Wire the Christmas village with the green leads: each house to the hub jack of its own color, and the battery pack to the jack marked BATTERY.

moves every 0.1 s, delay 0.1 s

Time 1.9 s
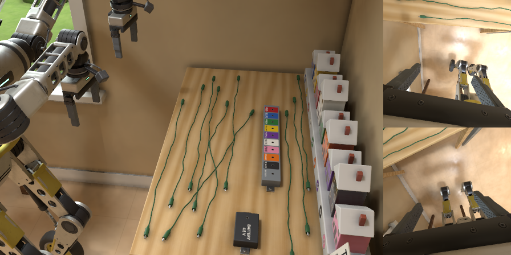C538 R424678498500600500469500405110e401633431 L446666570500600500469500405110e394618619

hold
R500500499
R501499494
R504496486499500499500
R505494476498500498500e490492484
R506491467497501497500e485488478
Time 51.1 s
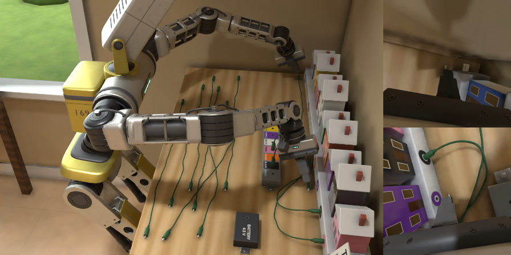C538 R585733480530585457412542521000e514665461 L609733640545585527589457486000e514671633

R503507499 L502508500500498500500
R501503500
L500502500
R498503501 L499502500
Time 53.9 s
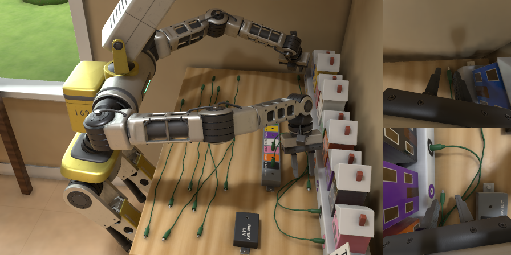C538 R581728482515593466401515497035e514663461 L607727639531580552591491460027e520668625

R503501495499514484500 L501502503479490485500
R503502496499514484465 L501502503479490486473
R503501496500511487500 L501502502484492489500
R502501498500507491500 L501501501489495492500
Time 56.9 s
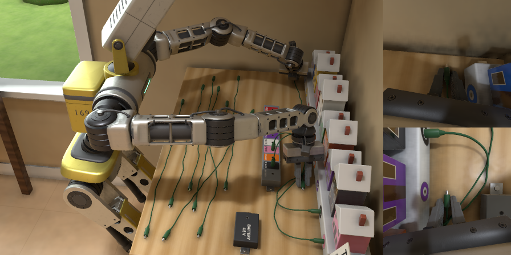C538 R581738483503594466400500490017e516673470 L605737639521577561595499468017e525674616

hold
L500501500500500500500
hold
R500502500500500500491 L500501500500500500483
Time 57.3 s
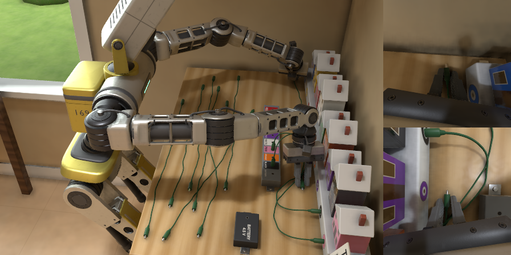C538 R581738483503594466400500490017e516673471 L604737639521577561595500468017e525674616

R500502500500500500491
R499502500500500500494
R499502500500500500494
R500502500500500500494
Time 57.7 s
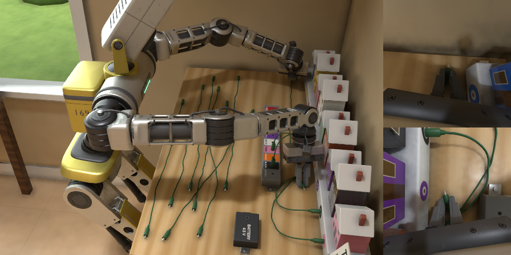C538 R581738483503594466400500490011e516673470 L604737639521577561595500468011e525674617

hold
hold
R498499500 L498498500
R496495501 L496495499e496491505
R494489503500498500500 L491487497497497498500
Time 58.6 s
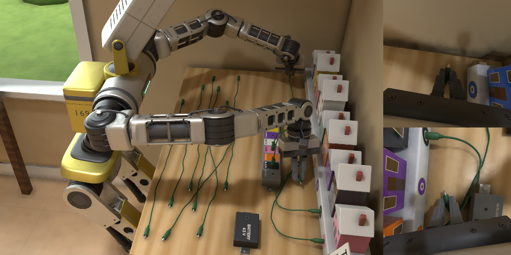C538 R577731485507594467402500479011e514665463 L598728634521582553597488479011e518665627

R495479498500484500500 L483480453482483489500
R497479496500484500500 L485484448482483489500
R498479496500483500500 L485485446481483489500
R498479495500483500500 L484486445481483488500
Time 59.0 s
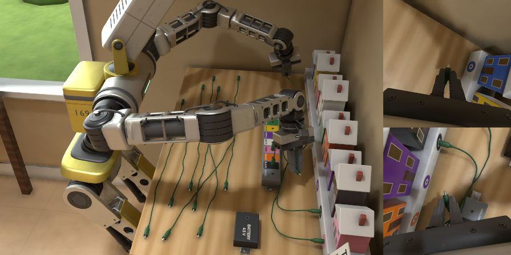C538 R575722484515594469410500456011e511657455 L590720614524590535595471509011e514661631

R499479494500484500500 L482489445481483488500
R500479493500484500500 L479492446481483488500e493496506
R500481493500484501500 L477495447481483488500e494496505
R501484492500483501500 L474497448481483489500
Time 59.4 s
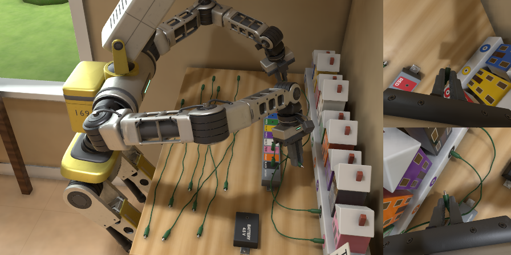C538 R575712481522594474425500433011e508653449 L580715588536592514581462544011e511659633

R502487493500483500500 L473498448481483489500
R503490494500484500500 L472499448481483488500
R503493494500484500500 L472500448481483488500
R503498493500484500500 L472500448480483488500
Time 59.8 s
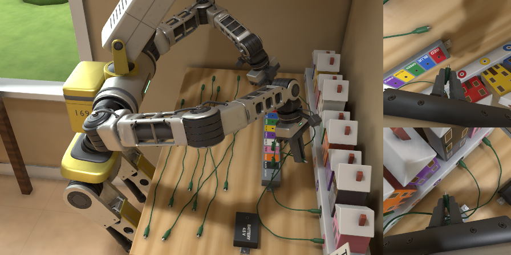C538 R575708479527594480441499419011e505652443 L569715569548588501563465569011e512661633

R504502494501483500500 L472499448481483489500e517499480
R505508495501483500500 L473500449481483489500e522499472
R506515495500484500500 L476501451481483489500e525502466
R506520496500484500500 L485506457481483489500
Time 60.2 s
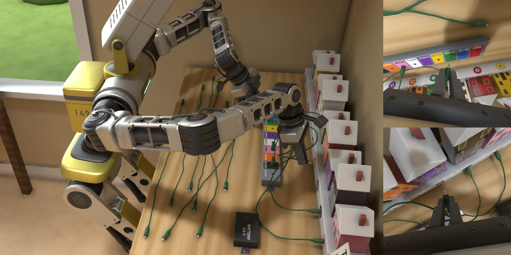C538 R577710476531594488463500407011e503654438 L556714547562578491539479590011e521661622

R506520497500484500500 L495509465482484489500
R505516498500488500500 L504511477485487491500
R504511498500492500500 L509511489490491494500
R502505499 L507507496495495497500
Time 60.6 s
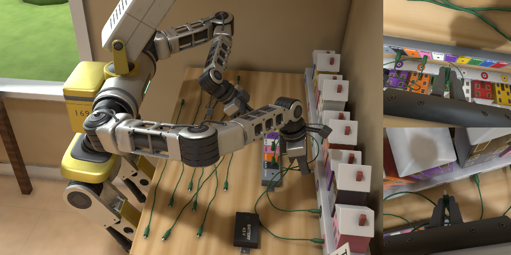C538 R579717475533594494483500402011e503659436 L555718534574566488518498598011e527668610

hold
hold
L500500501
R500500500500499500500
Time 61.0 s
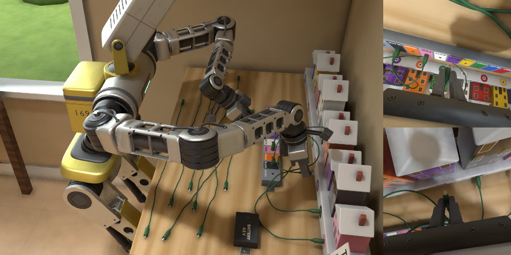C538 R580718475533594495484500401011e503659436 L556719534576564488515500599011e528669610

hold
R500503501 L503500501
R500509502 L508501502
R501518503 L515503503
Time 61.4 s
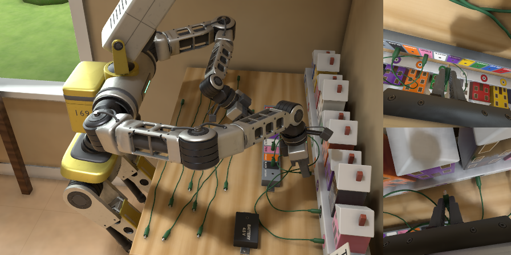C538 R580719475533594495485500401011e503660436 L557719534576564488515500599011e527669610

R502525505 L521505505
R505527505 L521508505
R507523504 L516512504e499503503
R507516503 L509512502
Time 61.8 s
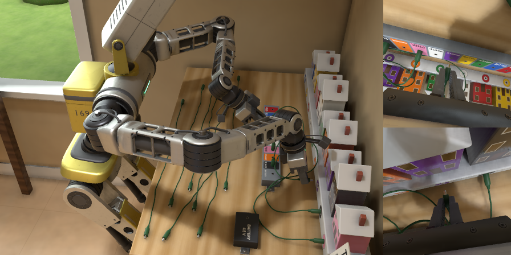C538 R581729477533594495485500401011e506665438 L565722536576564488515500599011e527671612

R506508501 L504508500
R506503500 L501507500
R507500499 L500507500
R509500499 L500510500
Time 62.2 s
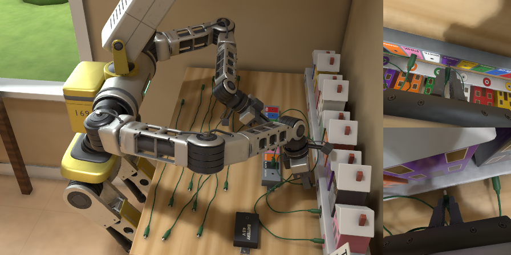C538 R584732477533594495485500401011e507667440 L567726536576564489515500599011e527672612

R511500499 L500514500
R512500499 L500520500
R513500498 L500522501
R513500498 L500522501
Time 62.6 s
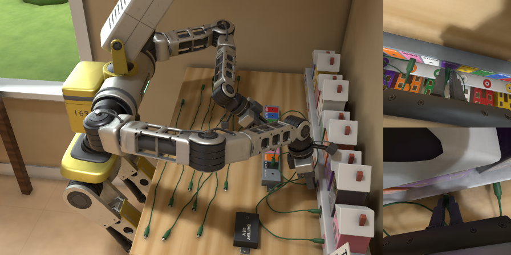C538 R587732476532595495485500401011e509668443 L567729536578561488515500599011e527675612

L500519501
R508500499 L500515501501501505500
R504500499 L500507501
R503500499 L500504501
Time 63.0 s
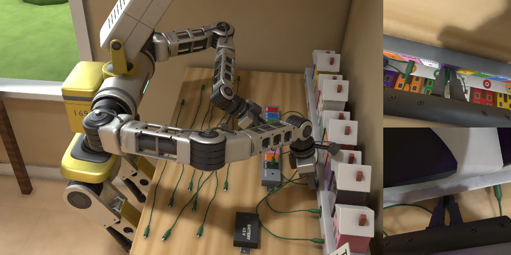C538 R587732477532595495485500401011e509668443 L567729536578561488515500599011e527675612

R502500499 L500503500
hold
hold
R501500500 L500501501
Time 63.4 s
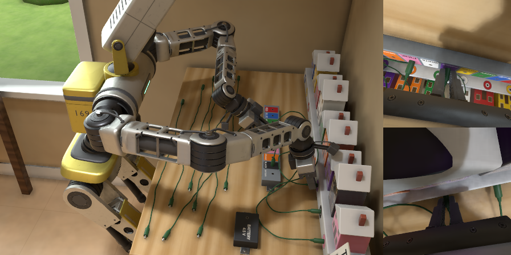C538 R587732476533594495485500401011e508668442 L567729536577563488516500599011e527675612

R500500500500501499511 L500500501500500501511
Re499494500 L500499501
L500499500e501496498
Re500499500
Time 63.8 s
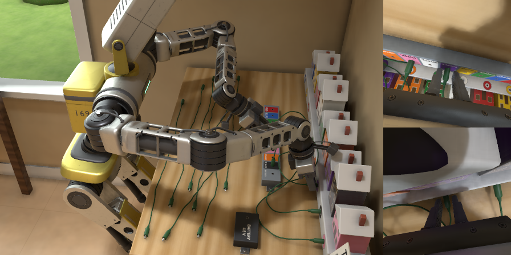C538 R587732477534594495485500401022e508666442 L567728536576564488516500599022e527674612

R499500500
R498498500 L497498500
R497491500 L494493501501500501500
R494484500500503500500 L489490502503502502500
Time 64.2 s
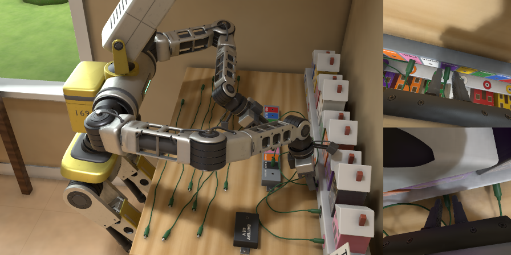C538 R586731477534594495485500401022e508666442 L565728536576564488516500599022e527673613

R493476501500508500500 L486486502506505504500e498483502
R490463502500514500500 L482480503510510508500e495473506
R487453501500519500503 L480477505514514512503
R483449499500522500500 L479477509517516514500
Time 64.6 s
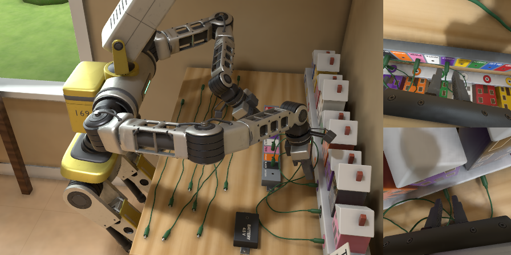C538 R582716477532594489466500406025e506658441 L558720538567573488529488595024e525664615

R479452496500523500500 L480480512518517514500
R471462489500524500500 L482485517518517514500
R463475482500524501500 L483491522517517515500
R456487475500524501500 L483497528518517515500
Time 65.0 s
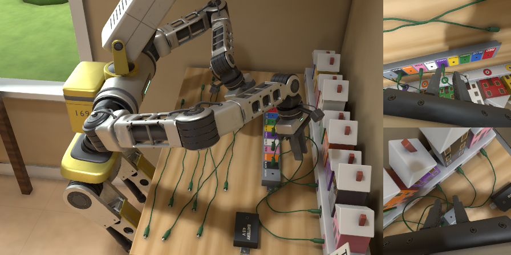C538 R570699473527594479436500423025e500647438 L550713545548587495555474579025e520655619

R451495471499524501500e474487471 L484502532518517514500
R447499469499524501500e471490469 L485506534518517514500
R446501469500524500500e470495468 L485508536518517514500
R447505469500524500500e469500469 L486508536518517514500
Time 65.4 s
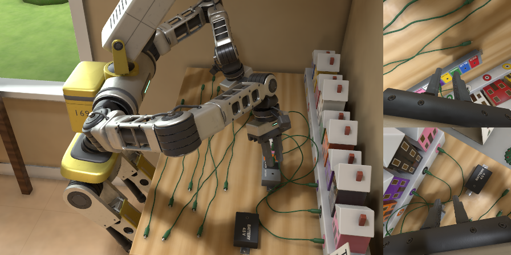C538 R548698461518594470414500450025e488643426 L544715560530595510578469554025e516654625

R448510470500524501500e470504471 L486507536518517514500
R451519473500524501500e473510474 L486508536518517514500
R453528475500524501500e475514476 L485508536518517514500
R455535477500524501500e477517478 L485510535518517514500
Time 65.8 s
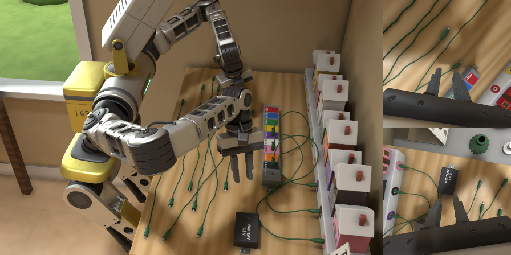C538 R527705450506594466402500482025e476647414 L538718575516594529594476525025e514655629

R457539479500524501500 L486511534518517514500
R459541481500523501500 L488515532518517514500
R462540482500522500500 L489517528517516513500
R470532486500517500500 L491516521513512510500
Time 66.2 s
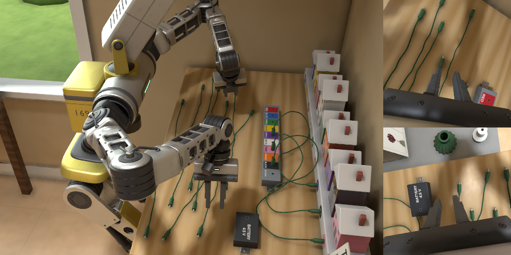C538 R509722442494594466401500516025e466656406 L533724589508586550600493496025e514658630

R479522491500512500500 L494512513509508507500
R490511496500506500500 L498507507505504504500
hold
R500500500 L500500500500500500500
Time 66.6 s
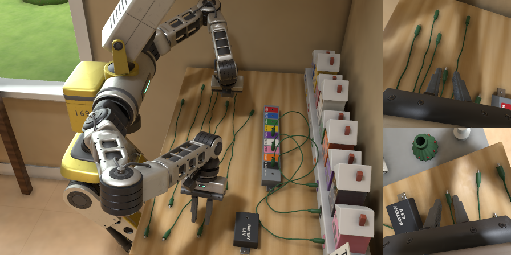C538 R503728440491594467404500527025e463660404 L532727593507582557599500488025e515659629

hold
R500501500 L500501499
R500506500 L500506499
R500512501 L500512499
R500519501 L500518498500499500500
R500522501500501500500 L501522498
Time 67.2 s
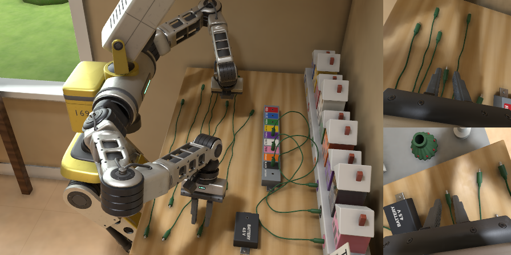C538 R503731440491594467404500527025e464662404 L532731592507582557599500488025e517661627

R500518500 L500518498e506505493
R500511500e502508499 L500511499
R500505500
R500502500500500500475 L500502500500500500475
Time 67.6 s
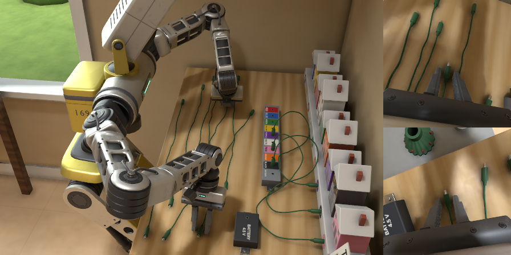C538 R503738440490594467404500528025e465664404 L532737592506582557599500489025e519662625

hold
hold
hold
hold
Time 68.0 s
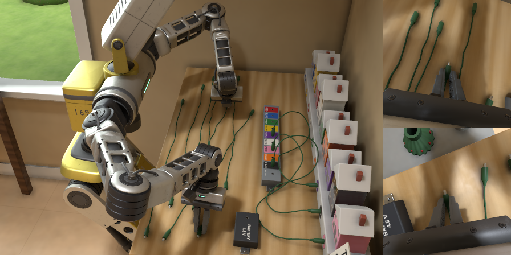C538 R503738440490594467404500528011e466665404 L532737592506582557599500489011e519663625

R501498501 L501498500
R501493502500499500500 L501494498499500499500
R502484505500496500500 L500487497497498498500
R504476509501493499500 L500482495494496497500
R511468517501487499500 L501480494488494495500
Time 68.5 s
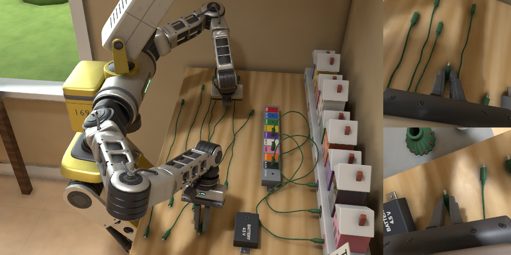C538 R504732442493594467403500522011e466662405 L532732590507584553600497492011e517661628

R519463525502482498500 L504481492484492493500
R527461532502480498500 L507483491482491493500
R532462536502479498500e526473522 L509484490482490493500
R535465538502479498500 L511484489481490492500
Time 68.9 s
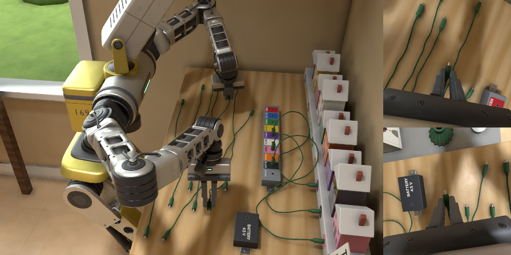C538 R513718453503595468400503498011e475653411 L534726587510593535599488504011e508660637

R536467539502479497500 L512486488481490491500
R537472540502479497500 L514487487481491491500
R538478542502478497500 L514489486482491492500
R540487544502478497500 L514490486481490492500
